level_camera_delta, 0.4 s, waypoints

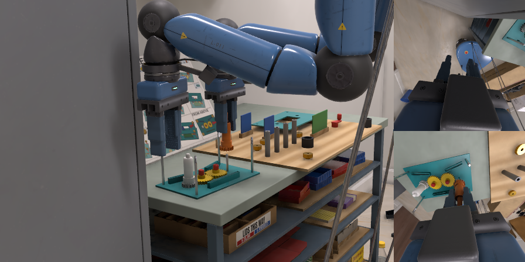R 60 331 1353, 0 100 0, 69 0 72, 21. L -67 277 1004, 0 100 0, 52 0 86, 39. Base. Camera 451, -1 24 97, 100 4 0

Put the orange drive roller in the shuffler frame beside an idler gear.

R500504500500500500495 L500500500 B500500500
